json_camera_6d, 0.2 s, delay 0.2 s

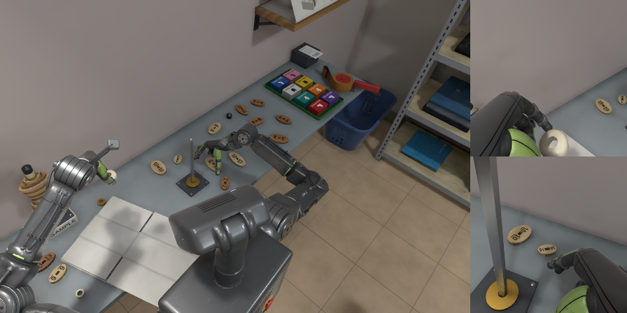R -109 30 1390, -34 83 45, -73 -53 43, 96, tips 15 -12 123, 24 104 125, 7 106 126, -10 40 66, -22 39 60. L -357 52 1003, 24 46 86, 61 62 -50, 22, tips 15 -22 124, 15 -72 126, 7 -45 63, -10 -43 56, -22 -42 51. Base. Camera 1123, 6 -67 -74
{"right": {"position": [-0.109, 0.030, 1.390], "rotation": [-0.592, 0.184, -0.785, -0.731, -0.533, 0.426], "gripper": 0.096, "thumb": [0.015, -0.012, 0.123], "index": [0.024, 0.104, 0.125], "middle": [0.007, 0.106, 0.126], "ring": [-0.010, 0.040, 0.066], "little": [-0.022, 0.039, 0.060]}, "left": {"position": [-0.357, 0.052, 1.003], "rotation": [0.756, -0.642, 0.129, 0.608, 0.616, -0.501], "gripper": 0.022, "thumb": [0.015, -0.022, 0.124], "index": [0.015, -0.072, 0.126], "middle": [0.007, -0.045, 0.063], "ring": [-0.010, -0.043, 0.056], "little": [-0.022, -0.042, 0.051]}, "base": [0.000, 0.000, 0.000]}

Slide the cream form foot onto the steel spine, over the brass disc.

{"right": {"position": [-0.110, 0.031, 1.389], "rotation": [-0.592, 0.184, -0.785, -0.731, -0.533, 0.427], "gripper": 0.096, "thumb": [0.015, -0.012, 0.123], "index": [0.023, 0.106, 0.125], "middle": [0.007, 0.106, 0.126], "ring": [-0.010, 0.040, 0.066], "little": [-0.021, 0.039, 0.059]}, "left": {"position": [-0.358, 0.052, 1.002], "rotation": [0.756, -0.642, 0.129, 0.608, 0.616, -0.501], "gripper": 0.007, "thumb": [0.016, -0.034, 0.122], "index": [0.016, -0.061, 0.123], "middle": [0.007, -0.045, 0.063], "ring": [-0.010, -0.043, 0.055], "little": [-0.021, -0.041, 0.051]}, "base": [-0.002, -0.027, 0.013]}
